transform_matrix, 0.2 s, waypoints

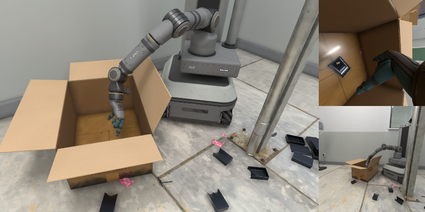R 506 -354 178, 16 -42 -89, 77 62 -16, 60, tips 13 -10 103, 12 88 104, 5 37 62. Camera 1143 -77 784, -80 -10 -59, -15 99 3
matrix: -0.623 0.766 0.160 0.506 0.657 0.623 -0.424 -0.354 -0.425 -0.158 -0.891 0.178; gripper: 0.060; thumb: 0.013 -0.010 0.103; index: 0.012 0.088 0.104; middle: 0.005 0.037 0.062

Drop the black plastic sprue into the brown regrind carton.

matrix: -0.619 0.768 0.164 0.524 0.659 0.621 -0.425 -0.339 -0.428 -0.155 -0.890 0.225; gripper: 0.055; thumb: 0.013 -0.006 0.104; index: 0.012 0.087 0.105; middle: 0.005 0.036 0.062
